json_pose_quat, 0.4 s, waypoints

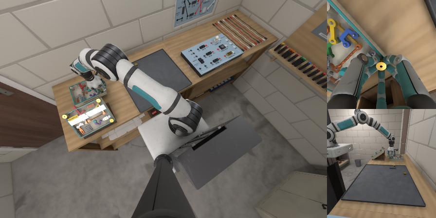R 642 349 62, 0 0 -100, -100 8 0, 24, tips 0 -21 147, 19 -6 147, 12 17 147, -11 15 147, -19 -6 147. Base. Camera -9 160 824, 31 -19 -93, -51 -86 0
{"arm": {"position": [0.642, 0.349, 0.062], "rotation": [0.000, 0.677, -0.736, 0.001], "gripper": 0.024, "thumb": [0.000, -0.021, 0.147], "index": [0.019, -0.006, 0.147], "middle": [0.012, 0.017, 0.147], "ring": [-0.011, 0.015, 0.147], "little": [-0.019, -0.006, 0.147]}, "base": [0.000, 0.000, 0.000]}

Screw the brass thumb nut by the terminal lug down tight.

{"arm": {"position": [0.642, 0.348, 0.062], "rotation": [0.001, 0.613, -0.790, 0.001], "gripper": 0.007, "thumb": [0.000, -0.018, 0.146], "index": [0.014, -0.004, 0.145], "middle": [0.008, 0.010, 0.145], "ring": [-0.008, 0.011, 0.145], "little": [-0.014, -0.005, 0.145]}}
